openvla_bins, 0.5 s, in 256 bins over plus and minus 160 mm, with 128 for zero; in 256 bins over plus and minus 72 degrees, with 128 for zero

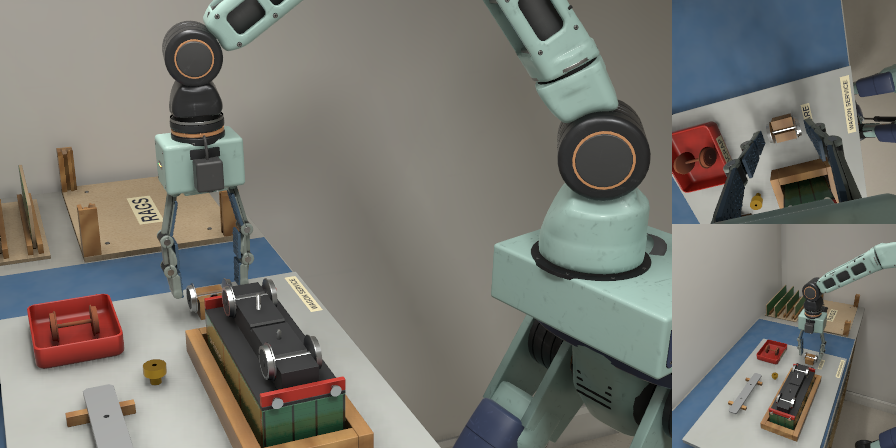R -160 64 1176, 2 93 37, 93 -15 33, 70. Base. Camera 568, 0 -93 -37

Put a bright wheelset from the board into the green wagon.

128 130 129 128 128 128 91 128 128 128
